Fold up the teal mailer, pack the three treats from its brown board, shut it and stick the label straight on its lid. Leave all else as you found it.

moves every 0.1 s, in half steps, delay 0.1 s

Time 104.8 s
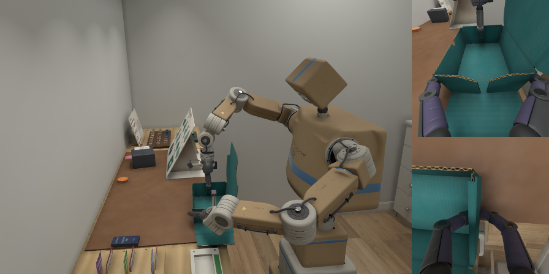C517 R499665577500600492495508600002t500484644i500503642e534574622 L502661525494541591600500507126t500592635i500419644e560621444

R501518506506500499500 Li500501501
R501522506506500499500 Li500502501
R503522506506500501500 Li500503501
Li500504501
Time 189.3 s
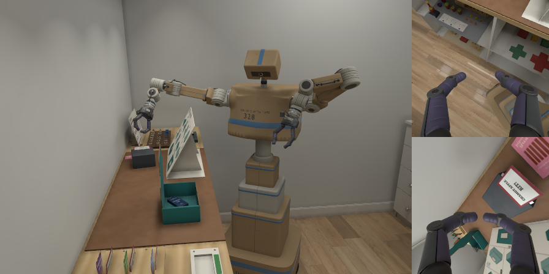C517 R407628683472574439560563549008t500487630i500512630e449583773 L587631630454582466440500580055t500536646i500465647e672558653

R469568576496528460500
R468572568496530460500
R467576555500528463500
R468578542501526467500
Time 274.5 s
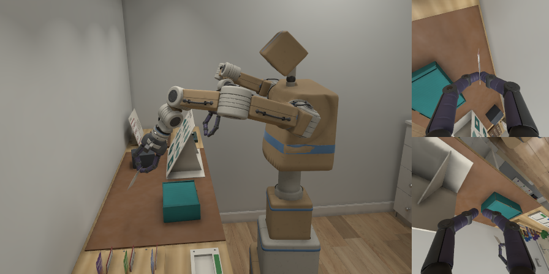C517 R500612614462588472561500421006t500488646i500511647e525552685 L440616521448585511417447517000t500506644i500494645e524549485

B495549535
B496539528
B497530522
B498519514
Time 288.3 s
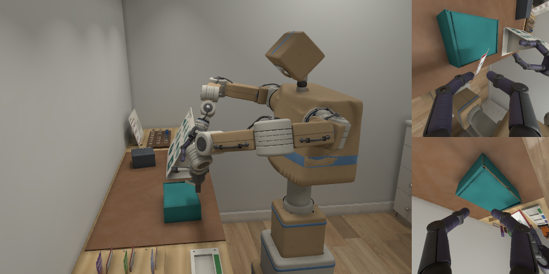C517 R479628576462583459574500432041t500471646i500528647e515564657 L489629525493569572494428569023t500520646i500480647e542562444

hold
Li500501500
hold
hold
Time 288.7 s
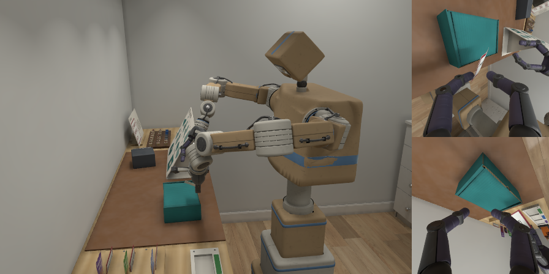C517 R479628576462583459574500432041t500471646i500528647e515564657 L489629525493569572494428569022t500520646i500480647e542562444

hold
Rt500503500i500496500 Lt500497500i500504500
Rt500512500i500487500 Lt500496500i500505500
Rt500512500 Lt500496500i500505500
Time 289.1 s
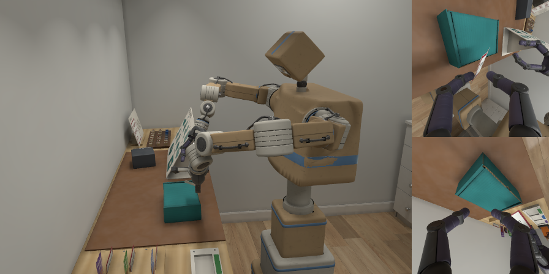C517 R478628576462583459574500432039t500472646i500528647e515564657 L489629525493569572494428569020t500519646i500482647e542562444

Rt500512500i500487500 Lt500496500i500505500
Rt500505498i500491497 Lt500496500i500505500
Rt500502500i500497500 Lt500496501i500505500
Rt500507498i500490496 Lt500496501i500505500
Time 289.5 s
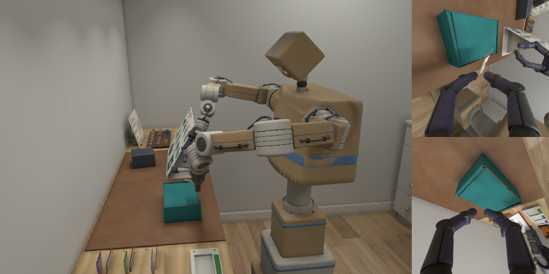C517 R478628576462583459574500432009t500486645i500512646e515564657 L489629525493569572494428569007t500513646i500489647e542562444

Rt500500501i500500501 Lt500495500i500505500
Rt500505498i500491497 Lt500494500i500505500
Rt500499501i500503502 Lt500496498i500505497
Rt500505498i500493497 Lt500487493i500520489
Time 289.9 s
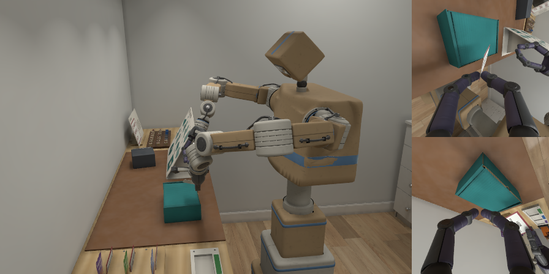C517 R478628576462583459574500432000t500490644i500506645e515564657 L489629525493569572494428569000t500508647i500493647e542562444

Rt500498502i500505502 Lt500478486i500532477
Rt500498501 Lt500475484i500536474
Lt500475484i500536474
R502498502 L502498502
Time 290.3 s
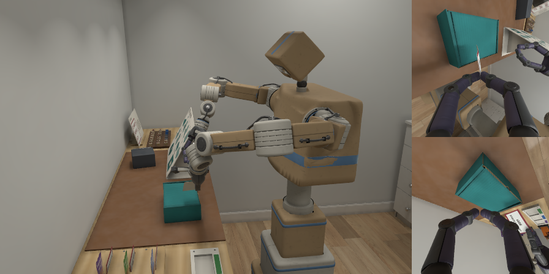C517 R478628576462583459574500432003t500489646i500509646e515564657 L489629525493569572494428569000t500506645i500495645e542562444

R493508505 L496500518
R481518508 L487504535
R473524509 L482506544498498500500
R471524511 L481506548
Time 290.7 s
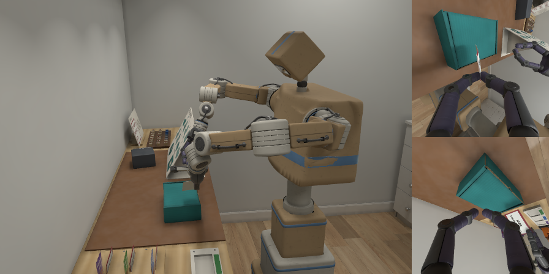C517 R476630577462583459574500432006t500489646i500511647e515566657 L487629528493569572494428569000t500506645i500495645e539563447

R473524511 L481506546500498500500
R475522510 L484506545500496500500
R483514506 L484504545
R496504504 L481504546
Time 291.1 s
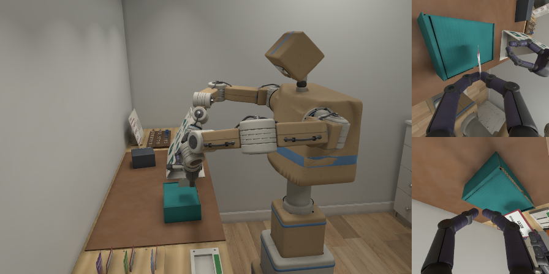C517 R470636579462583459574500432006t500489646i500511647e514570658 L483632538493570571492428570000t500506645i500495645e533564455

L482506544498498500500
L484506545
L484506545
L484506543500498500500
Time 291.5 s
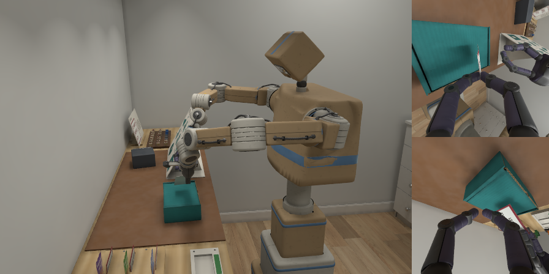C517 R469637579462583459574500432006t500489646i500511647e514571658 L478633548492571570492429570000t500506645i500495645e528566464

L489504529
L497498512500498502500
hold
hold
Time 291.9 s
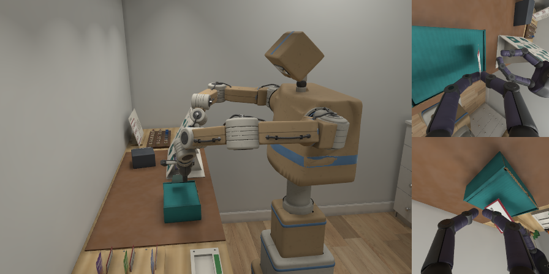C517 R469637579462583459574500432006t500489646i500511647e514571658 L476635555492571570491429570000t500506645i500495645e526567471

L504498498
hold
L502500500500504498500
L502502500497514494500
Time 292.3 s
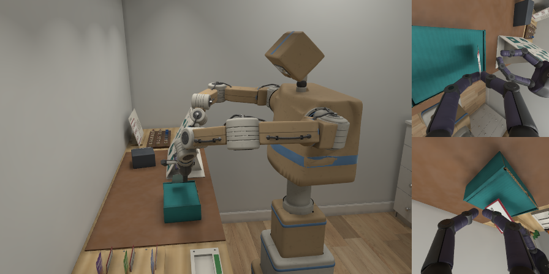C517 R469637579462583459574500432006t500489646i500511647e514571658 L476635555491571570491429570000t500506645i500495645e526567471

L502506500497518494500
L502508500498510496500
L504512498
L506516497
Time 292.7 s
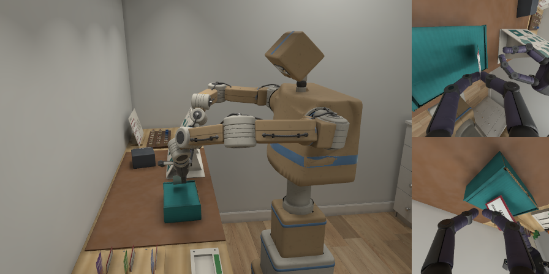C517 R469637579462583459574500432006t500489646i500511647e514571658 L476637555501572569494431572000t500506645i500495645e524568476

L505518494
L505522488
L505522486
L506524484
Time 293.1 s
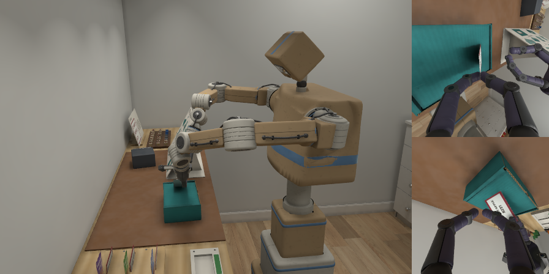C517 R469637579462583459574500432006t500489646i500511647e514571658 L476641554500572569494431572000t500506645i500495645e524570476

L506526484
L503526488
L503522492
L504510496
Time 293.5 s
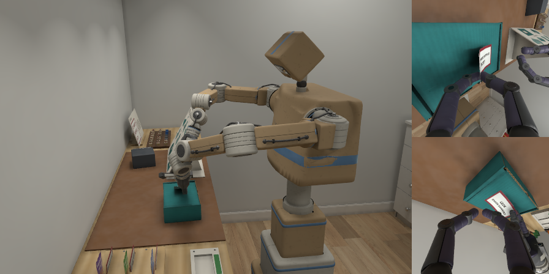C517 R469637579462583459574500432006t500489646i500511647e514571658 L476647551500572569494431572000t500506645i500495645e524574474

hold
hold
hold
hold
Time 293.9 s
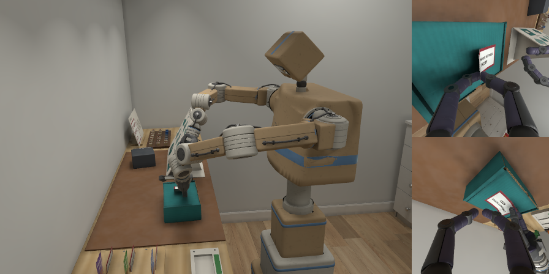C517 R469637579462583459574500432006t500489646i500511647e514571658 L476649550500572569494431572000t500506645i500495645e524575474

L504496498
L506496499
hold
hold
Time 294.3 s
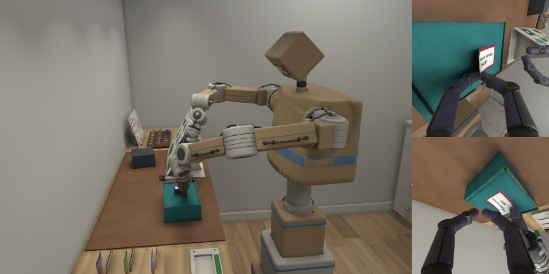C517 R469637579462583459574500432006t500489646i500511647e514571658 L477649550500572569494431572000t500506645i500495645e525575474

R506508480
R508518461
R509524453
R510524455
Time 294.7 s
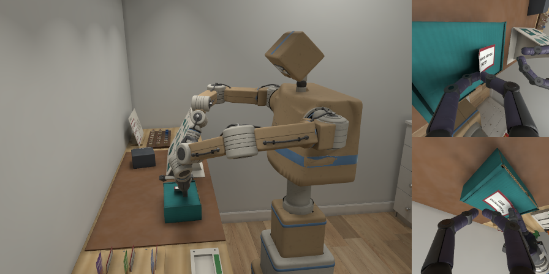C517 R469639575462583459574500432006t500489646i500511647e513572654 L477648550500572569494431572000t500506645i500495645e525575474

R510526461
R509526469
R506528478
R505528488
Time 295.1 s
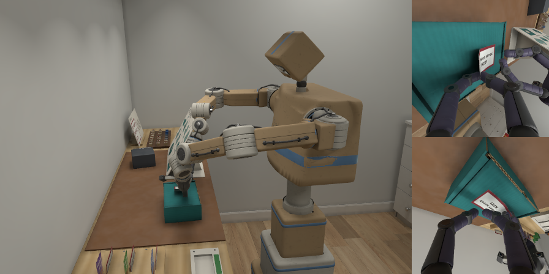C517 R471646567462583459574500432006t500489646i500511647e511576647 L477648550500572569494431572000t500506645i500495645e525575474

R504520496e501512492
R504512498e500506498
R502508500e500506500
R502508500e498506496
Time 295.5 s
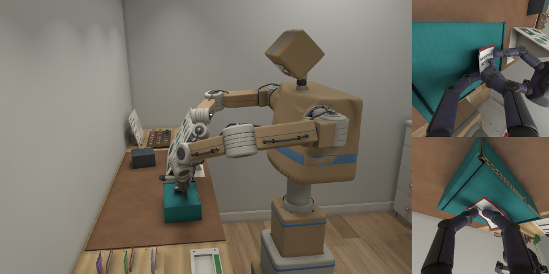C517 R471650565462583459574500432006t500489646i500511646e511579645 L477648550500572569495431572000t500506645i500495645e524574474

R502508502
Rt500500501
hold
Rt500501500i500497499
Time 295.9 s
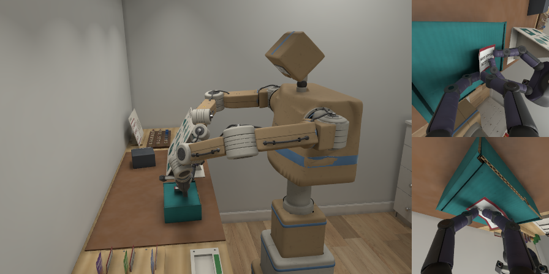C517 R471651565462583459574500432005t500489645i500511646e511579645 L477648550500572569494431572000t500506645i500495645e524575474

Rt500505498i500491497 Lt500481489i500528482
Ri500490496 Lt500493497i500510495
Rt500497501i500503501 L502496498t500501500i500499500
Rt500496502 Lt500503500i500497500
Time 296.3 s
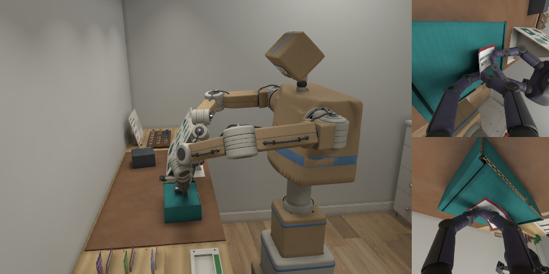C517 R470651565461583459573501432000t500492644i500505644e511579645 L477649550500572569494431572000t500506645i500495645e524575474

Rt500496502i500505502 Lt500505500i500496500
Rt500496502 Lt500513500i500487500
R502498500500500500500t500496502i500502501 Lt500510501i500486501
Ri500503501 Li500486501
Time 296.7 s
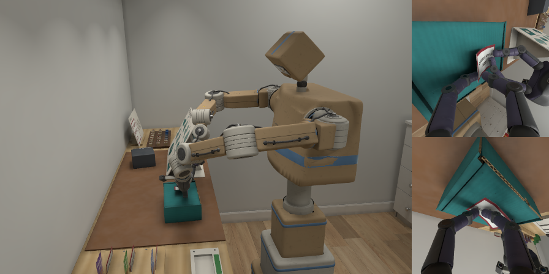C517 R471651565461583459573501432003t500490645i500509646e511579645 L477648550500572569495431572013t500516645i500487646e524575474

Rt500496502 Li500490500
Rt500496502i500501500
hold
Rt500496502 Li500493501
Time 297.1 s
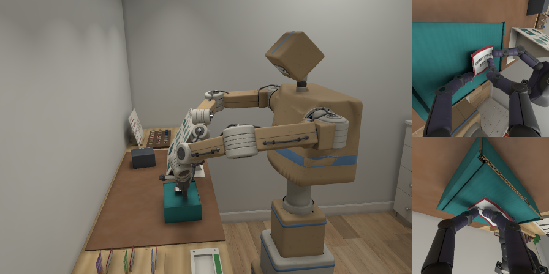C517 R471651565461582459573500432006t500489646i500512647e511579645 L477648551500572570495431572022t500519646i500481646e524575474

L504500496
L502500500i500494502
L502498500
Li500495502
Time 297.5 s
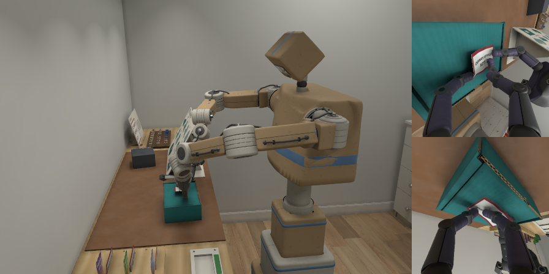C517 R471651565461582459573501432007t500488646i500511646e511579645 L477648551500572569495431572023t500519646i500480646e524575474

L502498500i500497501
L502496498
Li500498501
L502494500i500499501
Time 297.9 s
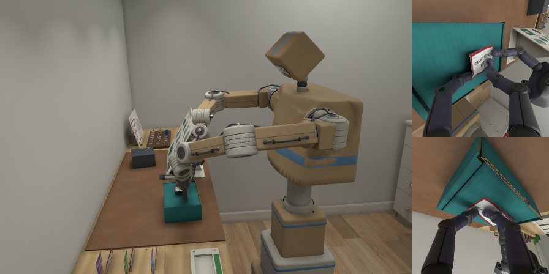C517 R471651565461582459573501432006t500488646i500511646e511579645 L476648551500572569494431572025t500519646i500477647e524574474

L503494494i500500501
L505496486i500501500
L506496478498500500500i500502500
L509494473i500501499
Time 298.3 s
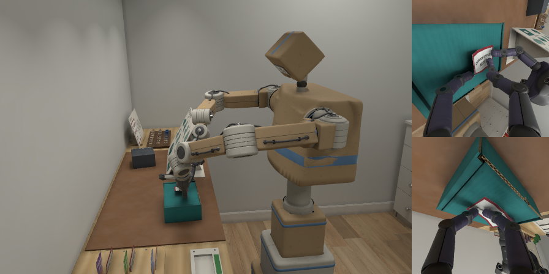C517 R471651565461582459573500432006t500489646i500511646e511579645 L476647550500572570495431572023t500519646i500479648e525574474

L509492469
Rt500496501 L509492469
Rt500497500 L507486467
L508480463
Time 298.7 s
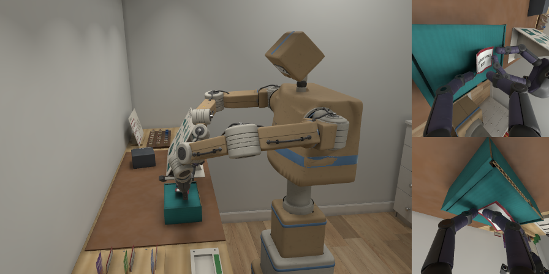C517 R471651564461582459573501432007t500487647i500511646e511579645 L478646543500572569494431572022t500519646i500480647e527572467

L507484473i500501500
Rt500499501 L505492488
hold
hold
